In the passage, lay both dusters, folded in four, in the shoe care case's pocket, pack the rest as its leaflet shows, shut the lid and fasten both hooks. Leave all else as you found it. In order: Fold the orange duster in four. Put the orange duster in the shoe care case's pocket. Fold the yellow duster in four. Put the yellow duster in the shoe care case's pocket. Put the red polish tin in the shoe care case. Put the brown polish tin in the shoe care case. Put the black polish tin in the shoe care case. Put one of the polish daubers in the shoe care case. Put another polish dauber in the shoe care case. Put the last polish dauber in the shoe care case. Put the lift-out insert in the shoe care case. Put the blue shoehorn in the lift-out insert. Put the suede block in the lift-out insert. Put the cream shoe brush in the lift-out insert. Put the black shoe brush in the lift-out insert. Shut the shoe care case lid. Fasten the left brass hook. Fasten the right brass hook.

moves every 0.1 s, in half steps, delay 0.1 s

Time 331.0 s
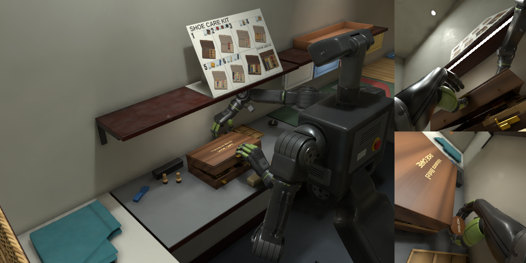C529 R517716625486599495411485458042t516516624i524573625m506573625r490543556l478541551e609665607 L533700561435517574511598487023t515474625i521436625m504436625r487435621l472433609e542716450

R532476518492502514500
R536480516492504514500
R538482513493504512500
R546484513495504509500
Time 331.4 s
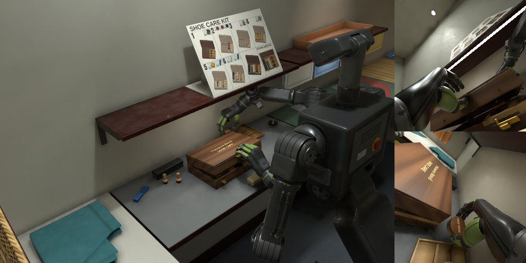C529 R524712629476596490412474461042t516516624i524573625m506573625r490543556l478541551e620668611 L533700561435517574511599487023t515474624i521436625m504436625r487435621l472433609e542716450

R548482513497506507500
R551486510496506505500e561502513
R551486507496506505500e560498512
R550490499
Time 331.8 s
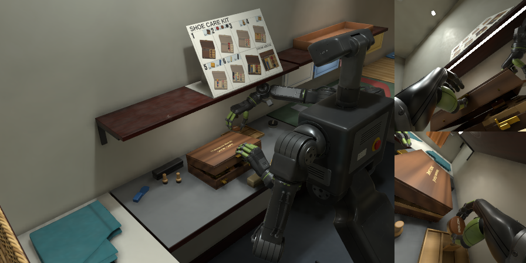C529 R534708632470595489412468466042t516516624i524573625m506573625r490543556l478541551e633670614 L534700561435517574511599487023t515474624i521436625m504436625r487435621l472433609e542716450

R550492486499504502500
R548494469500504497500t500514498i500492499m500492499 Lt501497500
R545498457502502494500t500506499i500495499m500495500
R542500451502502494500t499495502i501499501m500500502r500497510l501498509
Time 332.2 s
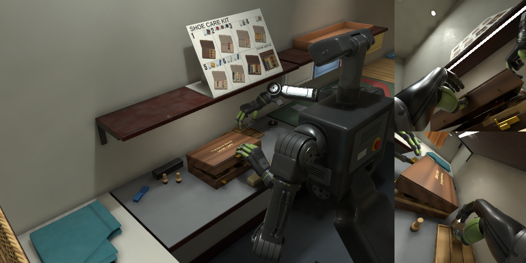C529 R544707628470595490410468469017t516532622i523565624m506564623r490543556l478541551e647670615 L534700561435517574511599487023t515474625i521436625m504436625r487435621l472433609e542716450

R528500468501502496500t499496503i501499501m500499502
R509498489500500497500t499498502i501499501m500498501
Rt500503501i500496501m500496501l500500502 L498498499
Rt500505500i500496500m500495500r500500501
